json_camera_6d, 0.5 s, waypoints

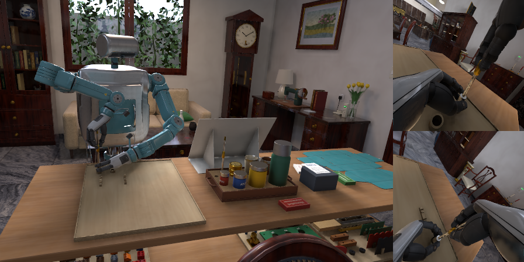R -438 63 1224, -5 96 28, -69 17 -71, 3, tips 15 37 124, 24 56 126, 6 53 125. L -440 160 1250, -92 32 23, 14 -27 95, 10, tips 15 -34 124, 24 -58 125, 6 -60 125. Base. Camera 1391, 6 -96 -28
{"right": {"position": [-0.438, 0.063, 1.224], "rotation": [0.723, 0.228, -0.652, -0.688, 0.167, -0.706], "gripper": 0.003, "thumb": [0.015, 0.037, 0.124], "index": [0.024, 0.056, 0.126], "middle": [0.006, 0.053, 0.125]}, "left": {"position": [-0.440, 0.160, 1.250], "rotation": [-0.362, -0.910, -0.202, 0.142, -0.269, 0.953], "gripper": 0.010, "thumb": [0.015, -0.034, 0.124], "index": [0.024, -0.058, 0.125], "middle": [0.006, -0.060, 0.125]}, "base": [0.000, 0.000, 0.000]}

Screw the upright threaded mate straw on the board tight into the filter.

{"right": {"position": [-0.438, 0.063, 1.224], "rotation": [0.671, 0.248, -0.699, -0.739, 0.151, -0.656], "gripper": 0.010, "thumb": [0.014, 0.033, 0.124], "index": [0.024, 0.061, 0.126], "middle": [0.006, 0.056, 0.125]}, "left": {"position": [-0.440, 0.160, 1.250], "rotation": [-0.360, -0.910, -0.205, 0.142, -0.270, 0.952], "gripper": 0.000, "thumb": [0.014, -0.049, 0.119], "index": [0.023, -0.052, 0.123], "middle": [0.006, -0.053, 0.123]}, "base": [0.000, 0.000, 0.000]}
